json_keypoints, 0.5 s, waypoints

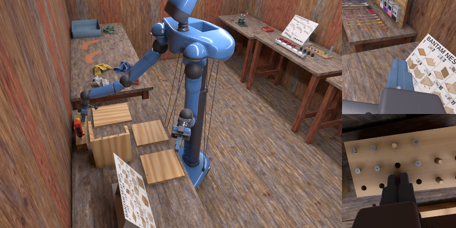R 698 -361 58, 25 -6 -97, -22 -98 0, 6. L 397 559 386, 67 69 -27, 72 -70 0, 0. Base. Camera 903 1348 1300, -41 -69 -60, -87 50 2
{"right": {"points": [667.9, -354.3, 174.5, 700.4, -348.1, 58.4, 694.7, -373.6, 58.4]}, "left": {"points": [316.4, 476.5, 418.0, 404.2, 552.3, 385.8, 389.8, 566.3, 385.8]}, "base": [0.0, 0.0, 0.000]}

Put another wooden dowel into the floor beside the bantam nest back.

{"right": {"points": [668.1, -353.9, 190.1, 700.1, -350.8, 74.0, 695.7, -370.3, 74.0]}, "left": {"points": [316.6, 476.4, 418.2, 404.4, 552.2, 385.7, 390.1, 566.2, 385.7]}, "base": [0.0, -0.1, 0.000]}
